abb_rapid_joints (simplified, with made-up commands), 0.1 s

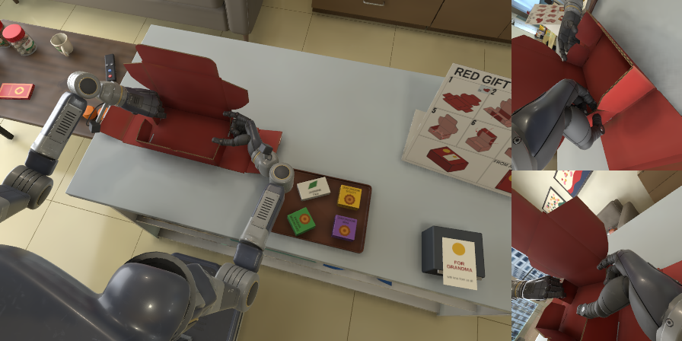R joints 41 21 -36 66 99 -60 -8, 557 -115 80, 2 99 -12, 100 -2 0, 54, tips 22 0 125, 15 95 126, 6 44 73, -10 40 65, -21 39 59. L joints 26 40 -41 73 57 -76 -82, 573 111 40, 36 0 -93, -3 100 -1, 0, tips 17 -36 105, 19 -51 106, 7 -44 64, -10 -41 57, -22 -41 52. Torso joints 588. Base. Camera 100 -379 952, 37 14 -92, 26 -96 -4
T_ROB_R: MoveAbsJ [41.3,21.2,-36.2,66.4,99.4,-59.8,-7.7], v10, fine, tool0;
T_ROB_R: g_MoveTo 53.8;
T_ROB_R: Set_thumb [21.6,0.4,124.7];
T_ROB_R: Set_index [15.0,94.8,125.7];
T_ROB_R: Set_middle [6.4,43.6,72.9];
T_ROB_R: Set_ring [-10.1,40.3,64.7];
T_ROB_R: Set_little [-21.4,38.8,58.7];
T_ROB_L: MoveAbsJ [26.4,39.6,-40.8,73.5,57.1,-76.1,-81.6], v10, fine, tool0;
T_ROB_L: g_MoveTo 0.0;
T_ROB_L: Set_thumb [17.3,-36.4,104.8];
T_ROB_L: Set_index [19.4,-50.9,106.2];
T_ROB_L: Set_middle [6.5,-44.2,63.7];
T_ROB_L: Set_ring [-9.6,-41.0,57.2];
T_ROB_L: Set_little [-21.5,-40.8,51.9];
Set_torso [588.0];
Set_base [0.0,0.0,0.0];

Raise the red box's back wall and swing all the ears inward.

T_ROB_R: MoveAbsJ [41.0,21.2,-36.1,65.8,99.8,-59.8,-8.7], v40, fine, tool0;
T_ROB_R: g_MoveTo 55.9;
T_ROB_R: Set_thumb [14.8,-0.9,124.9];
T_ROB_R: Set_index [14.5,95.3,125.5];
T_ROB_R: Set_middle [6.4,43.6,72.7];
T_ROB_R: Set_ring [-10.2,40.4,64.0];
T_ROB_R: Set_little [-21.1,38.7,58.7];
T_ROB_L: MoveAbsJ [26.0,39.4,-40.9,71.6,57.1,-75.4,-82.5], v80, fine, tool0;
T_ROB_L: Set_thumb [19.6,-52.1,96.6];
T_ROB_L: Set_index [22.8,-37.4,97.7];
T_ROB_L: Set_middle [6.5,-45.2,62.2];
T_ROB_L: Set_ring [-10.6,-41.9,56.4];
T_ROB_L: Set_little [-21.3,-41.2,51.4];
Set_torso [586.9];
